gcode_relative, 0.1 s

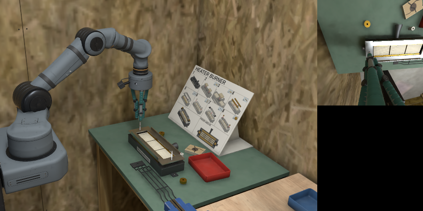R 560 227 125, 1 0 -100, 65 -76 0, 14. Base. Camera -110 -1090 826, 46 79 -40, 87 -49 3

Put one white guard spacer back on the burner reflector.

G91 G1 X-0.1 Y0.5 Z-1.2 A0.0 B0.0 C0.0 S0.0
